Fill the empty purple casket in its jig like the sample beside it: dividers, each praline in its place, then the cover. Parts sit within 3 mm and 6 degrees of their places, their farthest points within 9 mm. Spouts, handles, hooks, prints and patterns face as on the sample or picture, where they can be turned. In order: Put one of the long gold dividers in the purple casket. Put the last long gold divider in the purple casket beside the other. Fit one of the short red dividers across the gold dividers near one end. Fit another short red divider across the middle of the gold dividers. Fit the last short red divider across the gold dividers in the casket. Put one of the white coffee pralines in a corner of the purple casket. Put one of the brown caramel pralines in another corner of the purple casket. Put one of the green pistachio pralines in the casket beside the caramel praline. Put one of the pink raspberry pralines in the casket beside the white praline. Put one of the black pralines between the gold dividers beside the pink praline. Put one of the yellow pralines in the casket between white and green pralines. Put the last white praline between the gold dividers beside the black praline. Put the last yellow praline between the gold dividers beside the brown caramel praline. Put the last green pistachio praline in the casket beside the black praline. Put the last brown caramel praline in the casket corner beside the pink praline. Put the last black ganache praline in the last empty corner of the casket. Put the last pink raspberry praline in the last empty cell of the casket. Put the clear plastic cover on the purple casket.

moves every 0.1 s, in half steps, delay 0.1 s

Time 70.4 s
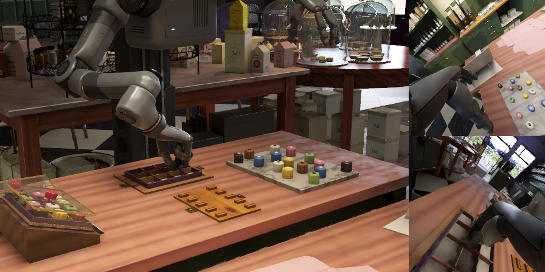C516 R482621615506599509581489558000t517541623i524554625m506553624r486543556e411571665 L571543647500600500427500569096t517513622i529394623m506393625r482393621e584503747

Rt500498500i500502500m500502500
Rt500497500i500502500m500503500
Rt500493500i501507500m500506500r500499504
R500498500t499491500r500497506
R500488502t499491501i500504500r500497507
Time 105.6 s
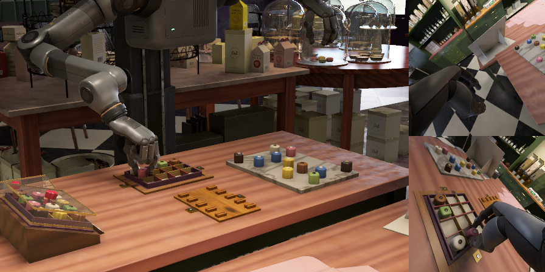C516 R462617599502600498592498461009t516528623i525563625m506545565r487542558e383553675 L590553723500600500427500569031t517477624i526429625m506429624r485428621e570491828

Rt500498500i500502500
Rt500497500i500502500
Rt500494500i501507500m500500502r500500501
Rt500493500m500499505r500499504
Rt501493500m500499507r500499505
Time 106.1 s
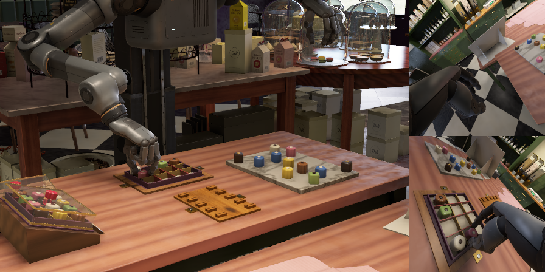C516 R463617599502600498592498461014t516525623i525566625m506545565r487542559e383553675 L590553723500600500427500569031t517477624i526429625m506429624r485428621e570491828

Rm500500506r500499505
Rm500500505r500499504
Rt500502500
Rt500503500r500500502
R500490500t500503500i500499499
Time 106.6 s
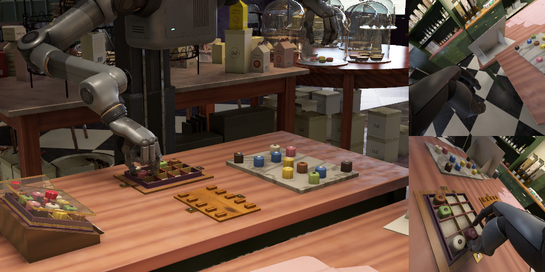C516 R462617599502600498592498461022t517518623i526571625m506544574r487540565e383553675 L590553723500600500427500569031t517477624i526429625m506429624r485428621e570491828

R500478500
R506458503
R517440508500498500500
R542444520500494500500i500501501
R570462535502492500500
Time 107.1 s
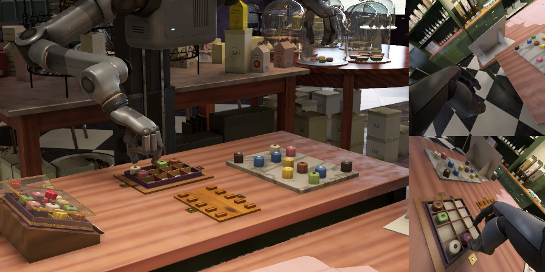C516 R464609600502600498592498461019t517522623i526570624m506543574r487540567e382550675 L590553723500600500428500569031t517477624i526429625m506429624r485428621e570491828

R589482543502492500500
R597492547500490500500
R597496547500490500500
R597496549500490500500
R597498549500490498500
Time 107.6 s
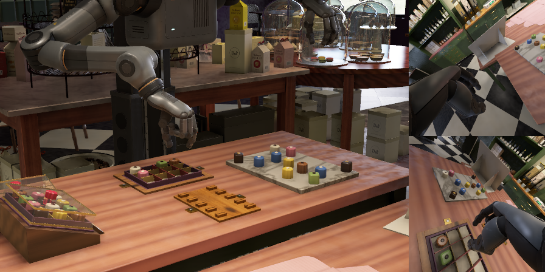C516 R487603611501600499595499469019t517522623i526571625m506543574r487540567e389553667 L590553723500600500427500569031t517477624i526429625m506429624r485428621e570491828

R597496549500490498500
R597496549500490500500
R597498547500492500500
R584506540500494498500
R565514532500494498500
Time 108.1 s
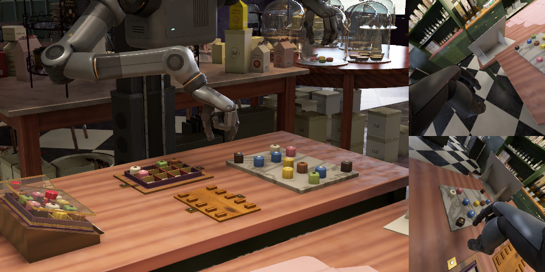C516 R514603624501600499597499478019t517522623i526571625m506544574r487540567e405561658 L590553723501600500427500569031t517477624i526429625m506429624r485428621e570491828

R538522520
R513524509
R500518502
hold
hold
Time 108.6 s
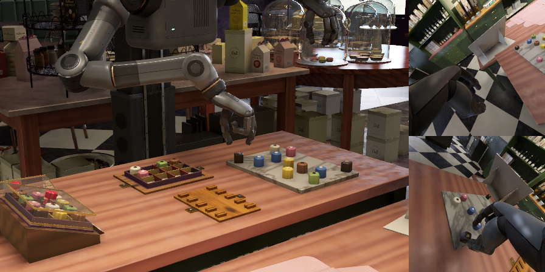C516 R523607629501600499598499480019t517522623i526571625m506544574r487540567e413566658 L590553723500600500428500569031t517477624i526429625m506429624r485428621e570491828

R500500498
hold
R500508498
R500518498
R500528498
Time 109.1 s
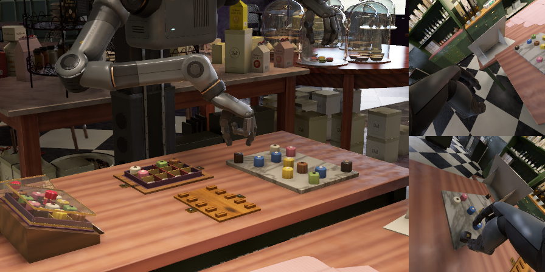C516 R523608629502600499598498480019t517522623i526571625m506544574r487540567e413566658 L590553723500600500428500569031t517477624i526429625m506429624r485428621e570491828

R500534500t500501500i500497500
R500530500t500505500i500494500
R500520500i500494500
R500510500t500504500i500494500
Rt500504500i500494500
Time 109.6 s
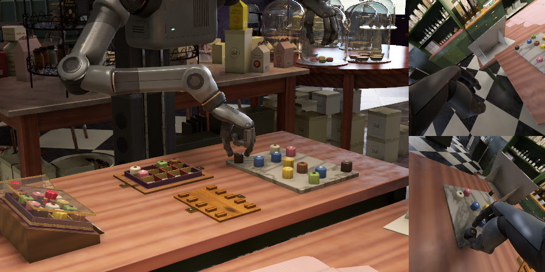C516 R523616629502600499598498480013t517525623i525566625m506544574r487540567e413568660 L590553723500600500427500569031t517477624i526429625m506429624r485428621e570491828

Ri500494499
Rt500501500i500497499
Rt500504499i499494498m500500499r500500499
Rt501506498i500494498m500500497r500500497
Rt501507498i500493498
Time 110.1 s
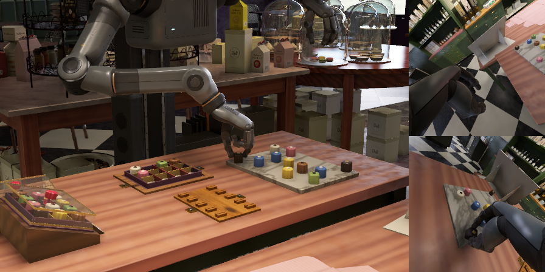C516 R523616629502600499598498480009t517527624i525562625m506544574r487540566e413568660 L590553723500600500427500569031t517477624i526429625m506429624r485428621e570491828

Rm500500497r500500497
Rm500500497r500500497
R500490500m500500497r500500497
R500478500
R492462497500504498500m500500497r500500497
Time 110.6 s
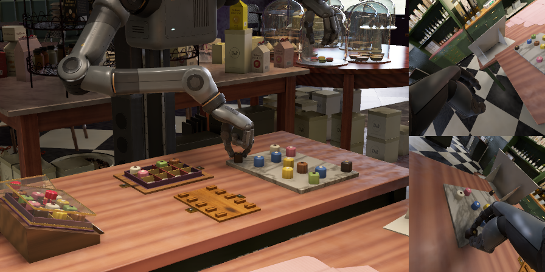C516 R523616629502600499598498480008t517528623i525561625m506544569r487541561e413568660 L590553723500600500427500569031t517477624i526429625m506429624r485428621e570491828

R479448490500510498500
R458460484500520500500e469494515
R443482475500530502500m500501498r500501499
R435498472500536502500
R433500472500536500500
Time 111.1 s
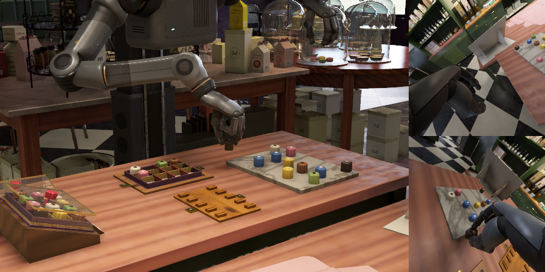C516 R517607626502600499595498469007t517528623i525561625m506544566r487541559e407566662 L590553723500600500427500569031t517477624i526429625m506429624r485428621e570491828

R433500472500536500500
R435500472500538500500
R435498472500538502500
R433498472500538502500
R435500470500536500500
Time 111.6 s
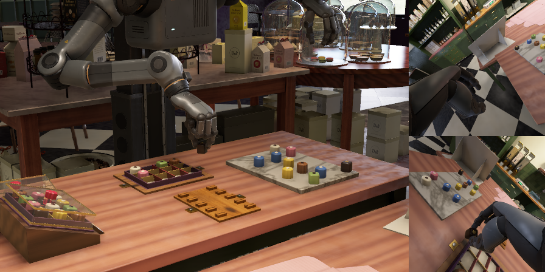C516 R497606618502600499577498436008t517528623i525561625m506545565r487541558e397567673 L590553723500600500428500569031t517477624i526429625m506429624r485428621e570491828

R435500470500536500500
R435500472498536502500
R433500472498536502500
R435502472500534502500
R439506474500530502500
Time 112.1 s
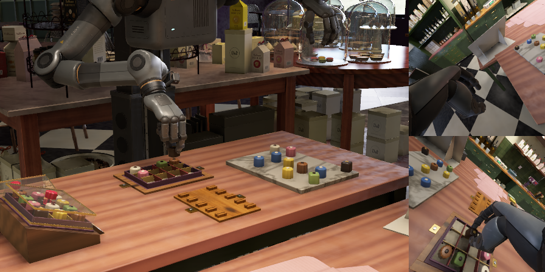C516 R479606610501600498551498414008t517528623i525561625m506545565r487541558e392568683 L590553723500600500427500569031t517477624i526429625m506429624r485428621e570491828

R456516482500520500500
R479522492500508500500
R496518498
R502506500
R502500500
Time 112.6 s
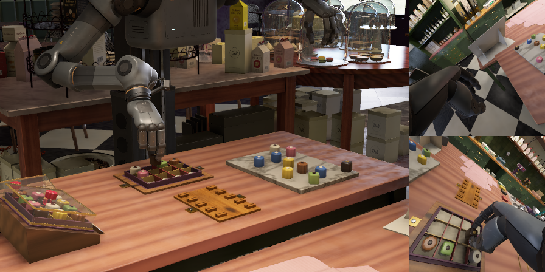C516 R469610606501600499537498407008t517528623i525560625m506545565r487541558e391569688 L590553723500600500428500569031t517477624i526429625m506429624r485428621e570491828

hold
hold
R500506500
R502516500
R502522498498500498500
R500526498
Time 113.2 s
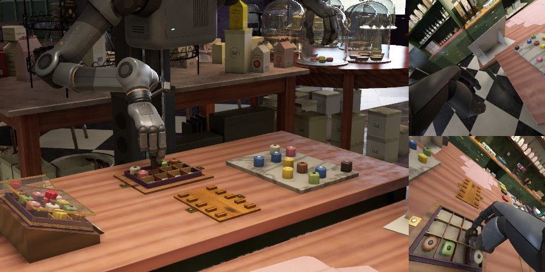C516 R469611606500600498537498407008t517528623i525560625m506545565r487541558e391569688 L590553723500600500427500569031t517477624i526429625m506429624r485428621e570491828

R500524500
R500518500t501505499i499495498r500501500
R500510500t501502500i500498500
R500506500t500499500i500501500r500499500
Rt500499500i500501500r500499500
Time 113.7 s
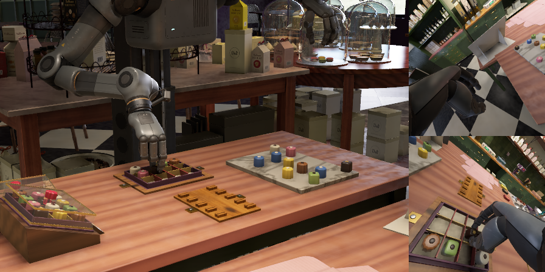C516 R470617606501600498537497407008t517528623i525560625m506545565r487542558e392571690 L590553723500600500427500569031t517477624i526429625m506429624r485428621e570491828

Rt500498500i500502500
Rt500498500i500502500
Rt500495500i500505500m500500501
Rt500495500i501507500m500499505r500499504
Rt500497500m500499507r500499506
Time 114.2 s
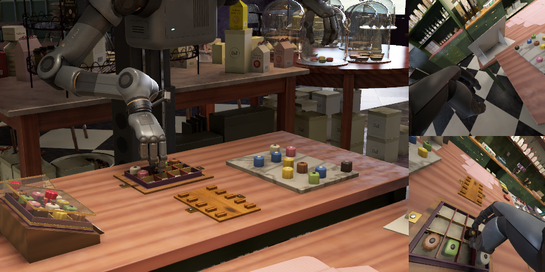C516 R470617606501600498537497407013t517525623i525564625m506545565r487541558e392571690 L590553723500600500427500569031t517477624i526429625m506429624r485428621e570491828

Rm500499507r500499506
Rm500500505r500500504
Rr500500503
R500490500
R500478502500498500500
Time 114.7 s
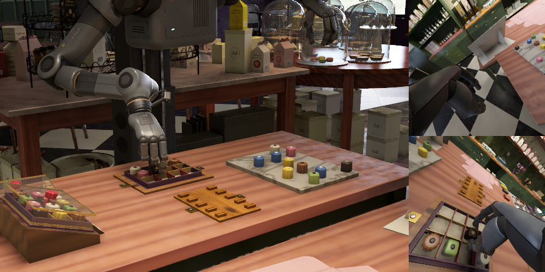C516 R470617606501600498537497407019t516522623i526570625m506543574r487540565e392571690 L590553723500600500427500569031t517477624i526429625m506429624r485428621e570491828

R508458501500496500500m500500501
R520438498500494500500
R550444495500490500500
R582466492500484502500
R602484490500480502500
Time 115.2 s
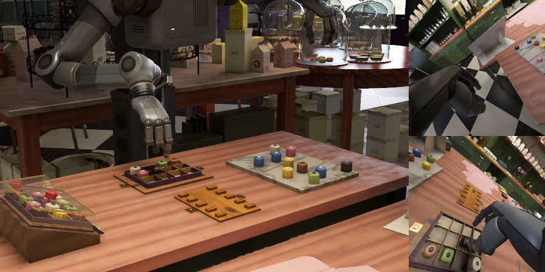C516 R475606605502600497542497409019t516522623i526570625m506544575r487540566e393569684 L590553723501600500428500569031t517477624i526429625m506429624r485428621e570491828

R609492489502478500500
R611498489502478500500
R611498489500478498500
R610496491500480498500e575500444
R610496491500478498500
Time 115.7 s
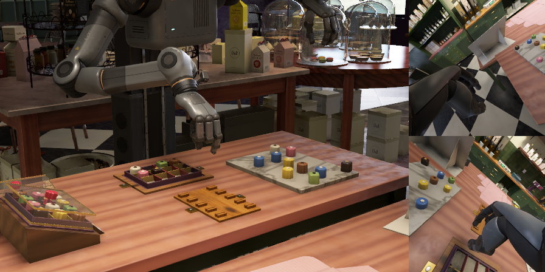C516 R504604602501600499559498419019t516522623i526570625m506544575r487540566e411572666 L590553723500600500427500569031t517477624i526429625m506429624r485428621e570491828

R611498489500478500500
R611500489500478500500
R612498491500478498500
R610498491500480498500
R596504491498484498500
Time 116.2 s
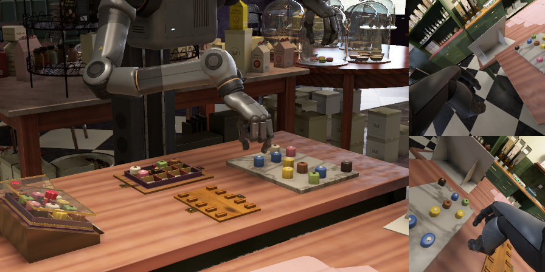C516 R534603599501600499574499433019t516522623i526570625m506544575r487540566e435570654 L590553723501600500427500569031t517477624i526429625m506429624r485428621e570491828

R578514492498488498500
R546524497
R518528500
R500520500
hold
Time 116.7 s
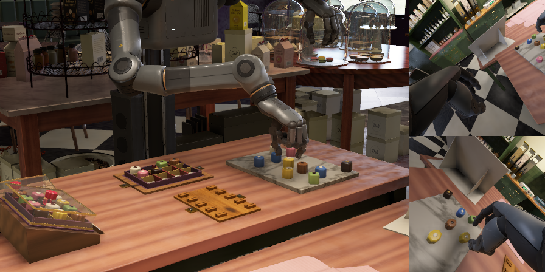C516 R552607598501600499580498439019t516522623i526570625m506544575r487540566e450568651 L590553723500600500427500569031t517477624i526429625m506429624r485428621e570491828

hold
hold
R502512500
R502522500502500500500
R500532500
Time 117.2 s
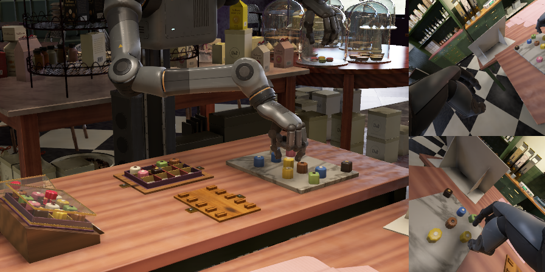C516 R551609598502600498579498439019t516522623i526570625m506544575r487540566e450568652 L590553723500600500428500569031t517477624i526429625m506429624r485428621e570491828

R500534500t501502501i500497500
R500528500t500504501i499495500
R500518500t500504500i499495500
R500510500t500506500i500495500
Rt500505500i499494500
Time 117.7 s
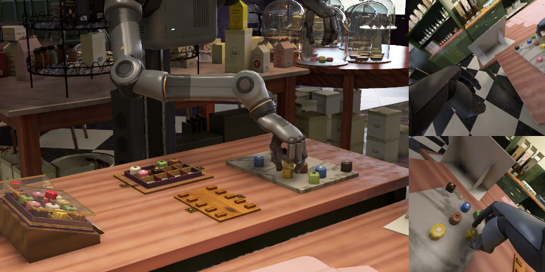C516 R551616598502600499579498439013t517525624i525566625m506544575r487540566e451570653 L590553723500600500428500569031t517477624i526429625m506429624r485428621e570491828

Rt500501499i500498499
Rt501505499i500494498m500500498r500500498
Rt501506498m500500497r500500497
Rt501507498i499494498m500500497
Rm500500497r500500497
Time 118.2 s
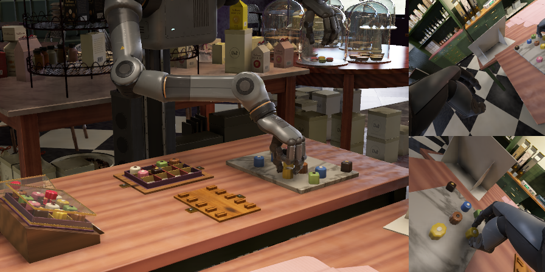C516 R551617598502600499579498439010t516527624i525563625m506544573r487540565e451570654 L590553723500600500427500569031t517477624i526429625m506429624r485428621e570491828

Rt501506499m500500497r500500497
R500498500m500500497r500500497
R500488500
R496474500m500500497r500501498
R484458504500498500500
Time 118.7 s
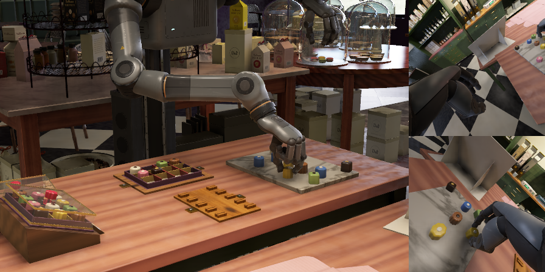C516 R551616598501600499579498439009t516527623i525563624m506544569r487540560e451570653 L590553723500600500427500569031t517477624i526429625m506429624r485428621e570491828

R465450508
R431464511500494500500m500501498r500501499
R403486516500492500500
R387498519500492500500
R386500521502490500500
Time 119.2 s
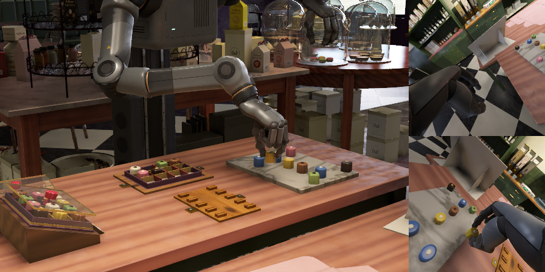C516 R538607600502600499582498442009t516528623i525563624m506545566r487542559e436570653 L590553723500600500427500569031t517477624i526429625m506429624r485428621e570491828

R386500521502490502500e388480521
R390500521502490502500
R390500521502490500500
R387500519500490500500
R385500519500490502500
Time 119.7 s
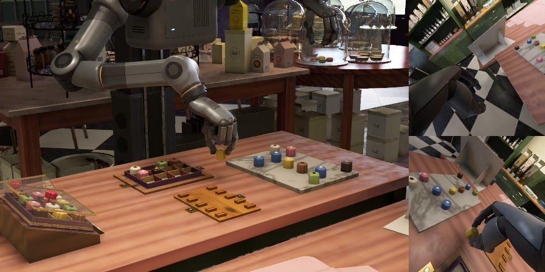C516 R508607606502600499586498450009t516528623i525563624m506545565r487542558e407565661 L590553723500600500428500569031t517477624i526429625m506429624r485428621e570491828

R388500521502492502500
R390500521502492500500
R389500519502490500500
R399502518500492502500
R415508514500496502500
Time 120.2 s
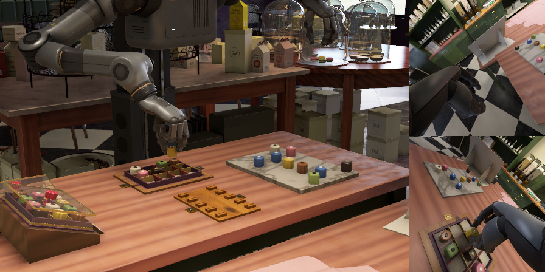C516 R480606611502600499590498457009t516528623i525563624m506545565r487542558e383551675 L590553723500600500428500569031t517477624i526429625m506429624r485428621e570491828

R446518507
R478524502
R496518500
hold
R500500500500498500500
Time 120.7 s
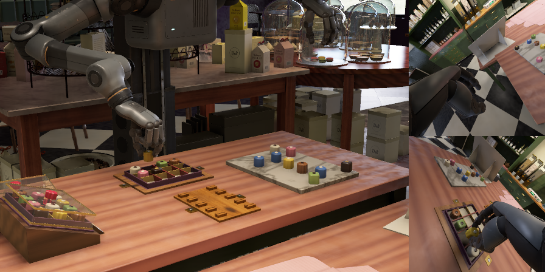C516 R465610613501600499591498459009t516528623i525563624m506545565r487542558e377547682 L590553723500600500427500569031t517477624i526429625m506429624r485428621e570491828

hold
hold
R500508500
R500518498
R500524498
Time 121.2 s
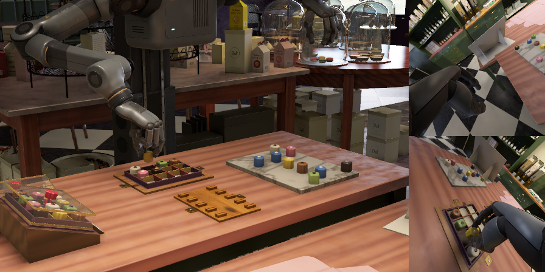C516 R465611613501600499592498460009t516528623i525563624m506545565r487542558e377547682 L590553723500600500427500569031t517477624i526429625m506429624r485428621e570491828

R500526498500502500500
R500522500
R500514500t501504499i500496499
R500510502t500501500i500499500
R500506502t500499500i500501500
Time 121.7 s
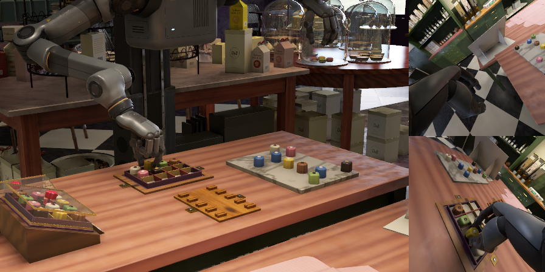C516 R465617613501600499591498459009t516528623i525563624m506545565r487542558e378550682 L590553723500600500427500569031t517477624i526429625m506429624r485428621e570491828

Rt500499500i500501500
Rt500498500i500502500
Rt500497500i500502500
Rt500495500i500504500
Rt500495500i500504500
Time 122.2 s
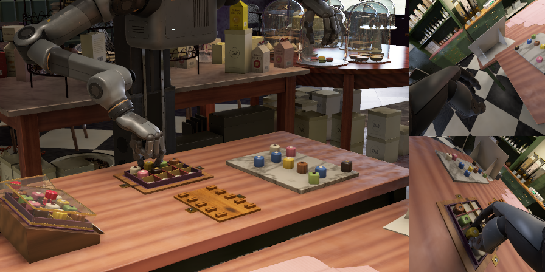C516 R465617613501600499591499459012t516526623i525565625m506545565r487542558e379550682 L590553723500600500427500569031t517477624i526429625m506429624r485428621e570491828

Rt500495500i500504500
Rt501496500
Rt500499500i500503500
R500498498t500501500
R500488498t500502500 L500500500
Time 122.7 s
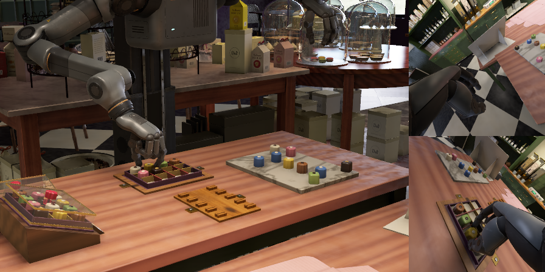C516 R465617613501600499591499459019t516520623i525568624m506545565r487542558e379550682 L590553723500600500428500569031t517477624i526429625m506429624r485428621e570491828

R502472500m500500501r500500501
R509452505500498500500m500499505r500499504
R521438510500496500500i500500501m500499507r500499505
R552448521500490500500m500499507r500499505
R579468530500486500500r500499504
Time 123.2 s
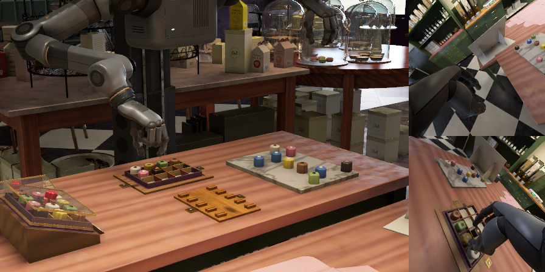C516 R467608614502600499592498460018t516522623i526570625m506544570r487541562e377547681 L590553723500600500428500569031t517477624i526429625m506429624r485428621e570491828

R594484537500484500500m500500503
R600494538500484500500r500500502
R600498538500484500500i500501500
R600496540500482500500
R600496540500482498500
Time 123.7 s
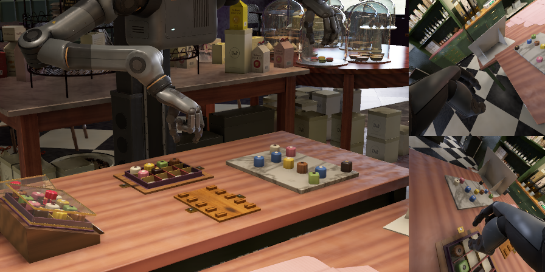C516 R489604623501600499596499473018t516522623i526570625m506543575r487540566e387551668 L590553723500600500427500569031t517477624i526429625m506429624r485428621e570491828

R603498542500484498500e574544460
R602498540500484498500e581544466
R602496540500482498500e585538467
R600498540500482498500
R600498540500484498500
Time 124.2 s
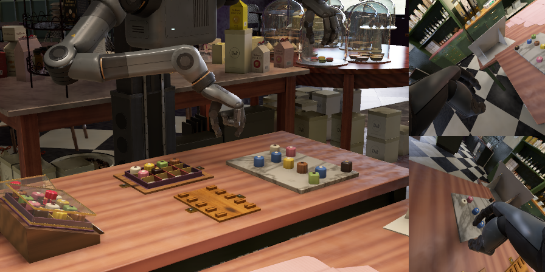C516 R519603635501600499600499490018t516522623i526571625m506543575r487540567e408562657 L590553723501600500427500569031t517477624i526429625m506429624r485428621e570491828

R600498540500484498500
R596498539500486498500
R580508534500490500500
R561518524500494500500
R531524513
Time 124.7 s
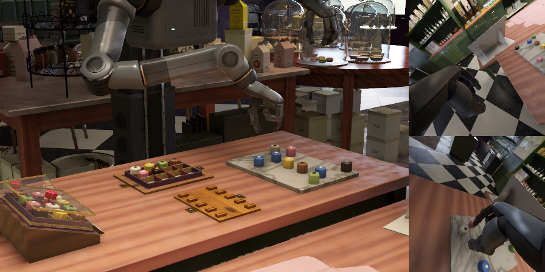C516 R544603644502600500600498503018t516522623i526571625m506543575r487540567e432568652 L590553723500600500427500569031t517477624i526429625m506429624r485428621e570491828

R508522503
R498514500
R498504500500500498500
hold
hold
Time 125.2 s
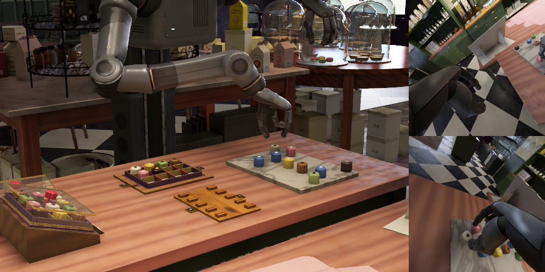C516 R550608647502600500600498505018t516522623i526571625m506543575r487540567e436569653 L590553723500600500428500569031t517477624i526429625m506429624r485428621e570491828

R500510500
R500522500
R500532500502498500500
R500534498t501501501i500496500
R500528500t500504501i499494500
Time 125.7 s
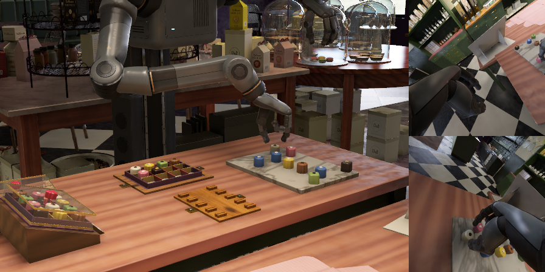C516 R550612647502600500600498505018t516522623i526571625m506543575r487540567e436570654 L590553723500600500428500569031t517477624i526429625m506429624r485428621e570491828

R500518500i499494500
R500508500t500505500i499494500
Rt500505500i499494500
Rt501503499i500497499
Rt501506498i500493497m500500498r500500498
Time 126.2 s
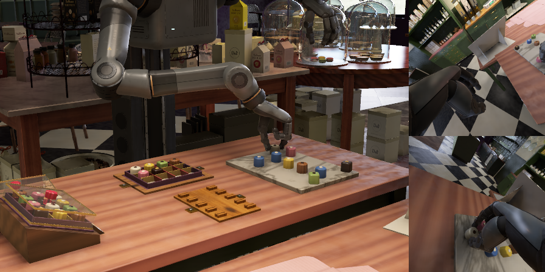C516 R550616647502600500600498506011t516526624i525564626m506543575r487540567e436571655 L590553723500600500427500569031t517477624i526429625m506429624r485428621e570491828

R500502500t501507498m500500497r500500497
Rt501508498i500492498m500500497
Rm500500497r500500497
Rm500500497r500500497
R500498500t501507499m500500497r500500497
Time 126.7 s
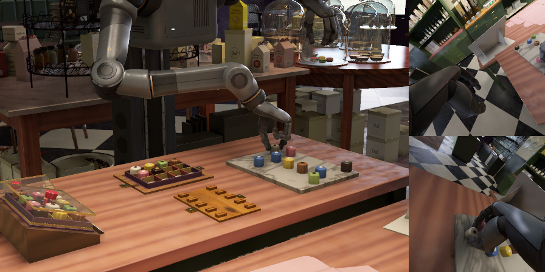C516 R550617647502600500600498506009t516527623i525563625m506543572r487540564e436571655 L590553723500600500427500569031t517477624i526429625m506429624r485428621e570491828

R500490500
R498476498m500500497r500501498
R491458495
R479448490500504500500
R447464475500510500500m500501498r500501498
